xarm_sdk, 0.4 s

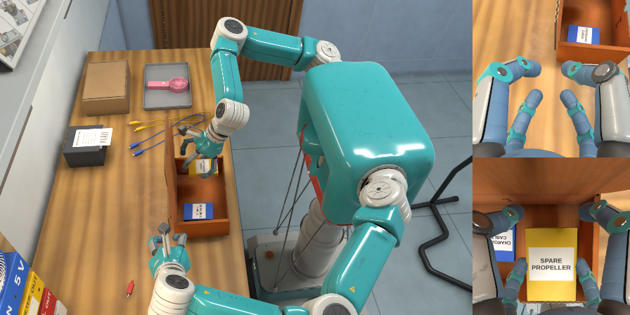R 482 6 121, 50 -1 -87, -63 -69 -35, 74, tips 0 -42 123, 43 0 123, 0 45 123, -45 0 123. L 548 296 176, 7 -80 -59, -67 -48 57, 31, tips 0 22 123, 23 0 123, 0 -22 123, -23 0 123. Base. Camera 474 725 958, -11 -65 -75, -99 12 3
right.set_servo_cartesian([481.9, 6.0, 120.9, -157.9, -20.9, -50.3])
right.set_gripper_position(501)
right.move_thumb(0.0, -42.4, 123.5)
right.move_index(42.6, 0.0, 123.4)
right.move_middle(0.0, 45.3, 123.0)
right.move_ring(-44.9, 0.0, 123.2)
left.set_servo_cartesian([548.5, 296.0, 176.1, 136.0, -35.0, -25.7])
left.set_gripper_position(211)
left.move_thumb(0.0, 22.4, 123.2)
left.move_index(22.5, 0.0, 123.0)
left.move_middle(0.0, -22.3, 123.0)
left.move_ring(-22.7, 0.0, 123.0)
base.move(0.0, 0.0, 0.0)

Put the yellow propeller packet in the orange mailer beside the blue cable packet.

right.set_servo_cartesian([483.9, 20.0, 44.4, -157.6, -20.9, -50.6])
right.set_gripper_position(397)
right.move_index(43.1, 0.0, 122.6)
right.move_middle(0.0, 19.8, 118.0)
right.move_ring(-17.4, 0.0, 117.2)
left.set_servo_cartesian([548.6, 295.4, 176.2, 136.0, -35.0, -25.7])
left.set_gripper_position(213)
left.move_thumb(0.0, 22.5, 123.2)
left.move_index(22.3, 0.0, 123.0)
left.move_middle(0.0, -22.6, 123.1)
left.move_ring(-23.1, 0.0, 123.1)
base.move(0.1, 0.0, 0.0)
